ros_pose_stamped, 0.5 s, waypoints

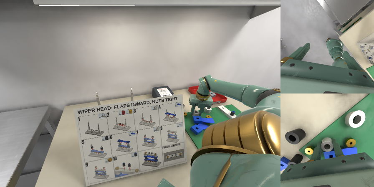R 214 -701 30, 0 1 -100, -87 -50 -1, 34. L 424 303 402, 0 0 -100, 0 -100 0, 110. Base. Head -49 35. Camera 106 -66 567, 54 -61 -58, -75 -66 0
right_pose: {position: {x: 0.2143, y: -0.7007, z: 0.0295}, orientation: {x: -0.865, y: 0.502, z: -0.001, w: 0.004}}
right_gripper: {position: 0.0342}
left_pose: {position: {x: 0.4245, y: 0.3034, z: 0.4016}, orientation: {x: 1.000, y: 0.000, z: 0.000, w: 0.000}}
left_gripper: {position: 0.1100}
base: {forward: 0.0000, left: 0.0000, turn_left: 0.000}
head: {pan: -0.850, tilt: 0.619}

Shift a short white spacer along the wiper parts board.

right_pose: {position: {x: 0.1757, y: -0.7198, z: 0.0852}, orientation: {x: -0.965, y: 0.264, z: -0.003, w: 0.004}}
right_gripper: {position: 0.0243}
left_pose: {position: {x: 0.4245, y: 0.3035, z: 0.4016}, orientation: {x: 1.000, y: 0.000, z: 0.000, w: 0.000}}
base: {forward: 0.0001, left: 0.0002, turn_left: 0.000}
head: {pan: -0.848, tilt: 0.620}
